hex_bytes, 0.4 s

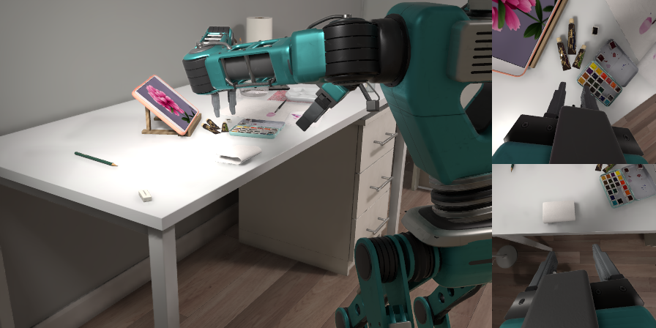R 146 340 1233, -56 79 26, 41 0 91, 70. L -58 368 1432, 3 94 35, 97 -12 23, 32. Camera 1186, 0 34 94, 100 0 0

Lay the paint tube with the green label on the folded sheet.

800800800800800800426A1F8459AD831A87A69A9E
